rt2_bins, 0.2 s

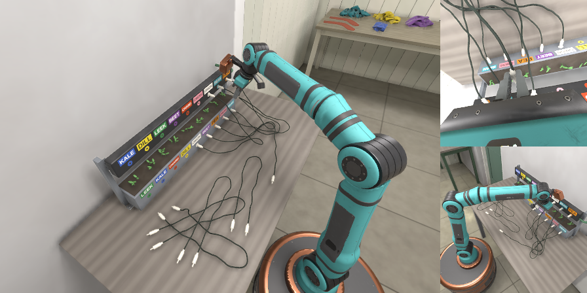R 758 -149 244, 34 10 -94, -28 96 0, 12. Camera 128 497 833, 53 -45 -72, -66 -75 -2

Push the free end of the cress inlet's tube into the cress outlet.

0 130 166 130 128 128 128 255
